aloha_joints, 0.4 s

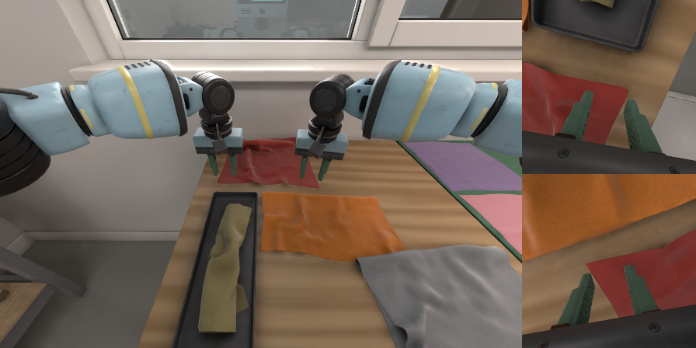R joints 141 24 -105 78 105 -83 62, 613 -140 817, 0 1 -100, 18 98 1, 39. L joints 139 17 -102 70 103 -87 52, 627 101 818, 0 1 -100, 0 100 1, 39. Torso joints 243. Base. Head 0 42. Camera 247 0 1149, 74 0 -67, 0 -100 0
[2.424, 0.294, -1.783, 1.222, 1.804, -1.510, 0.901, 0.36, 2.468, 0.427, -1.837, 1.370, 1.835, -1.455, 1.084, 0.35, 0.243, 0.000, 0.000, 0.000, -0.002, 0.733]

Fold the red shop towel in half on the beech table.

[2.418, 0.295, -1.783, 1.229, 1.799, -1.504, 0.907, 0.36, 2.463, 0.429, -1.838, 1.374, 1.829, -1.449, 1.087, 0.35, 0.243, 0.000, 0.000, 0.000, -0.001, 0.733]
